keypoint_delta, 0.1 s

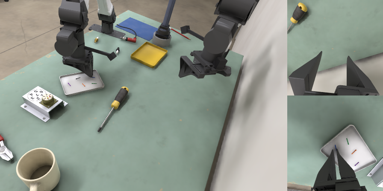R -134 535 608, 1 100 1, -2 1 -100, 9. L 220 388 502, -7 99 -8, 93 10 36, 75. Camera 555, 11 71 69, 99 -15 0

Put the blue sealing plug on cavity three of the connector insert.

R494492498509500502509500502 L500500500500500500500500501
